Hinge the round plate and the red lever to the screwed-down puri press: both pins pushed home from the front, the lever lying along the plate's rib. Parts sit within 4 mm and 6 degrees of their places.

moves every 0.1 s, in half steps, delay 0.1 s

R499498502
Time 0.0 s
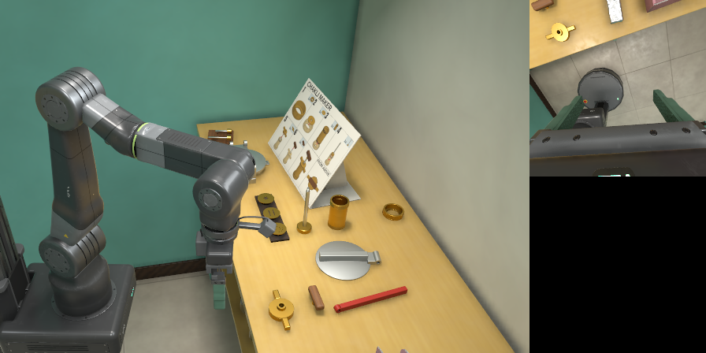C536 R486702438500600500502500400110e410629489

B501502501
B504508503
B509516505
B514524507
R501500506 B517531510
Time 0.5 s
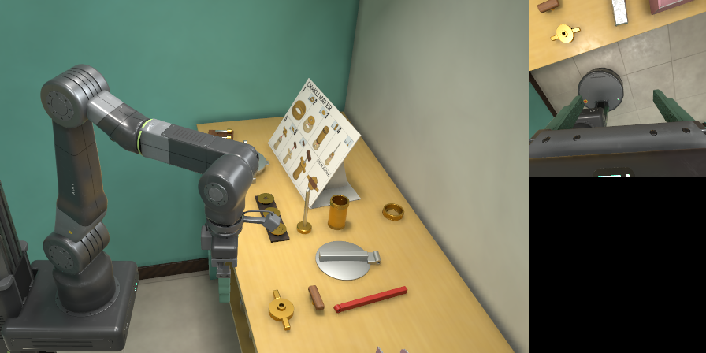C536 R489701444500600501503501400110e412629493

B521538513
B524544515
B526549516
B528553517
B531556518
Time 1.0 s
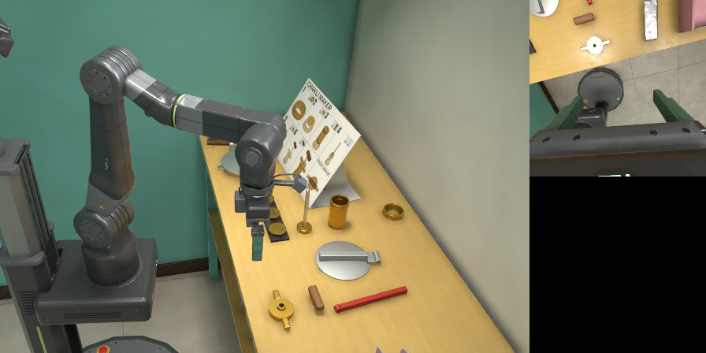C536 R504702474500600501508501400110e423629517

B532558519
B532559520
B532560520
B531559519
B530556518
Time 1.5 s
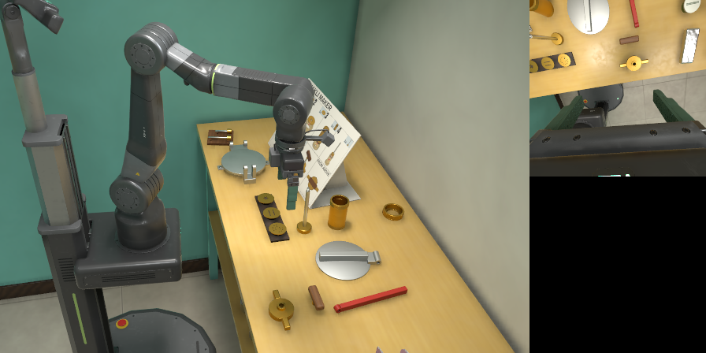C536 R522702517500600501516501401110e438629553

B528552517
B526548516
B524543515
B521538513
B517531510
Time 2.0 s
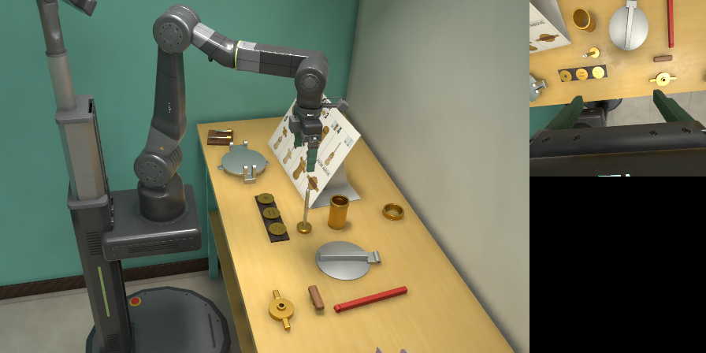C536 R534702554500600500522500402110e448629586

B513523507
B508515505
B504508503
hold
hold
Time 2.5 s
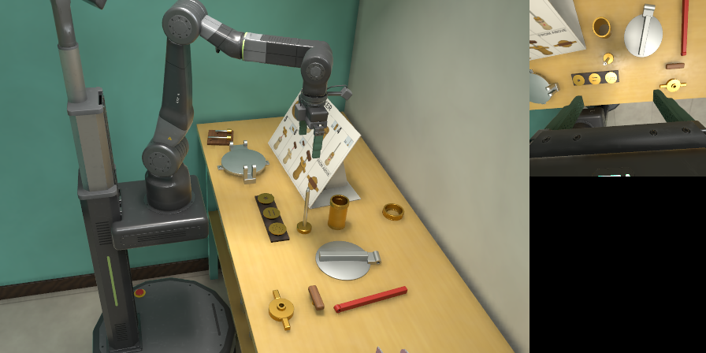C536 R537701568500600500524500403110e452629600

hold
hold
R499500501500502500460
R501502499500508500460
R504506496500516500460
R511514491500530500460
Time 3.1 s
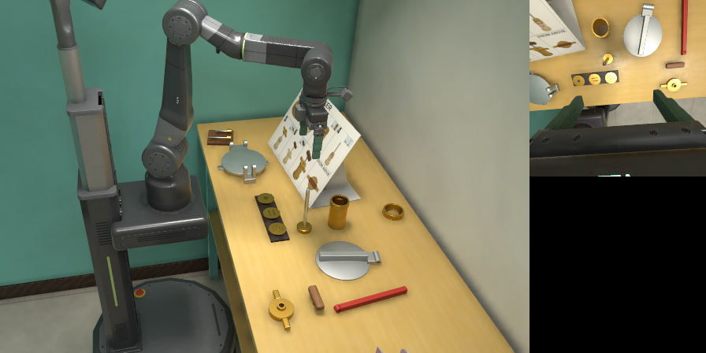C536 R538702567500600501521501402106e452629599

R518522487500544500462
R525530486500558500500
R527536484499568499500
R528538483499570499500
R528538483500570500500
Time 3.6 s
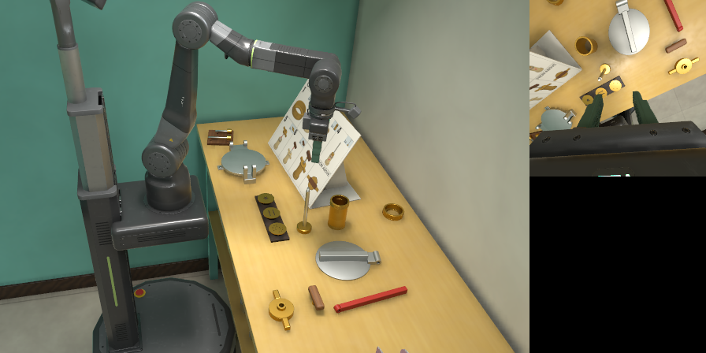C536 R544709563500600500475500403046e460631597

R528540483501572499500
R527542484500572497500
R528542486499572499500
R528542486500572500500
R528542486500572500500
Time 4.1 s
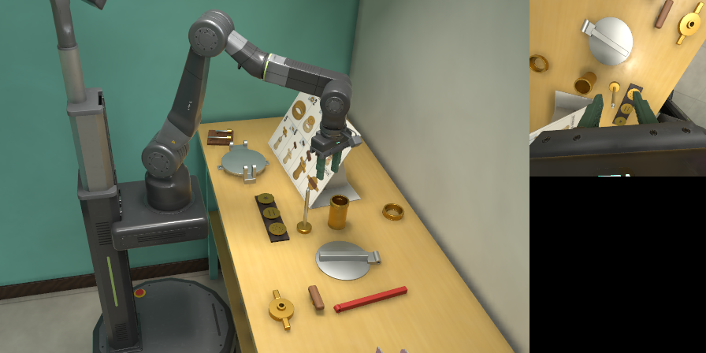C536 R552721558500600500419500442046e471635594

R525542486499572499500
R525542486499570499500
R527542487499570499500
R527544487500572500500
R527544487501572499500
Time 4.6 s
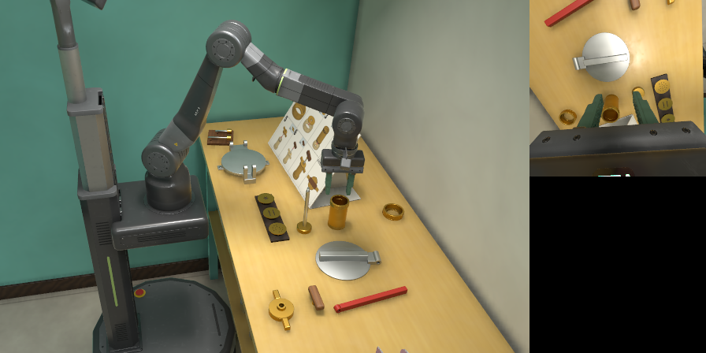C536 R560733554500600500400500507046e482640591

R525542486500572497500
R524542487499572499500
R525544488500572500500
R525546488500572500500
R524548487499572499500
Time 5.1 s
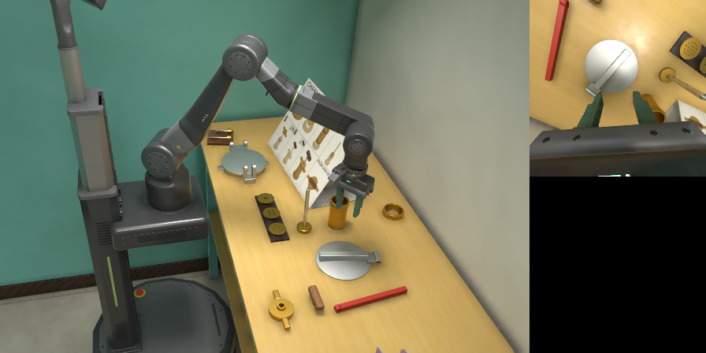C536 R568746550500600500428499570046e493648587

R524548487499570499500
R521548490499562499500
R517548491500554497500
R513544493500540497500
R507542496500524500500
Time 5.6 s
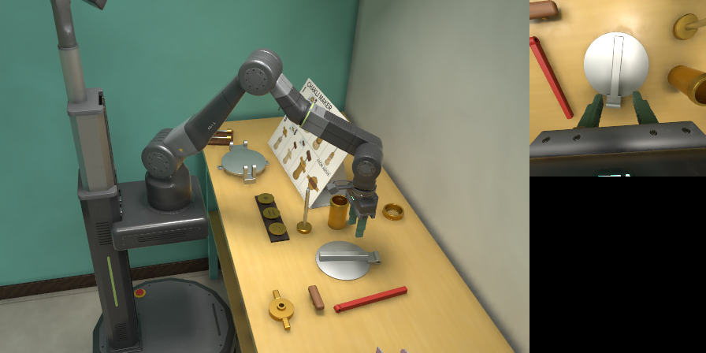C536 R575760546500600500483500599046e503656584

R501534499500510500500
R497524500
R496510501
hold
hold
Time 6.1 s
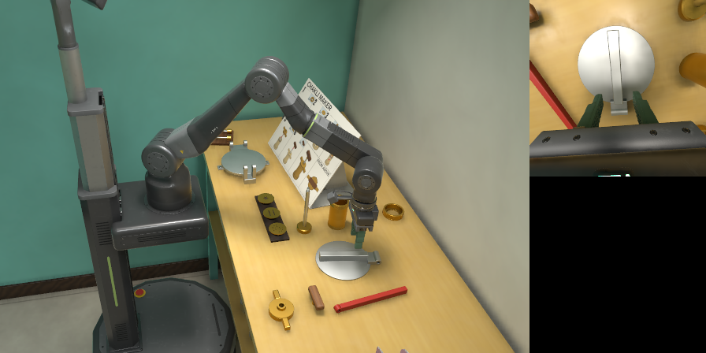C536 R576768545500600500494500600046e506660582

R499498501
hold
R497498503
R497496503
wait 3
R496510501500502500500
